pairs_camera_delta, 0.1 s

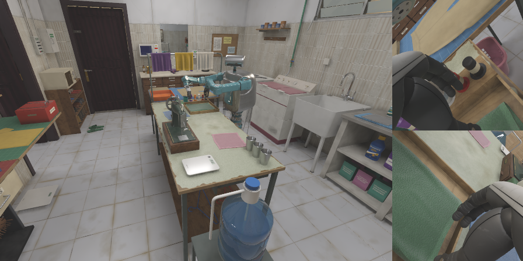R -87 -403 2198, -1 89 46, 31 44 -85, 56, tips 15 11 125, 21 82 125, 4 82 125. L 131 -433 2262, -1 89 46, 30 44 -84, 55, tips 15 -12 124, 21 -82 125, 4 -82 125. Base. Camera 1576, 1 -89 -46

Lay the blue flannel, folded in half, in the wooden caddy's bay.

R: position x=-4 y=-5 z=-8 rotation rx=+0.0 ry=+2.7 rz=+1.4 grip=+1 thumb thumb_x=+0 thumb_y=+0 thumb_z=+0 index index_x=+0 index_y=+0 index_z=+0 middle middle_x=+0 middle_y=+0 middle_z=+0 | L: position x=-6 y=+3 z=-21 rotation rx=+0.0 ry=-3.1 rz=-1.6 thumb thumb_x=+0 thumb_y=+0 thumb_z=+0 index index_x=+0 index_y=+0 index_z=+0 middle middle_x=+0 middle_y=+0 middle_z=+0
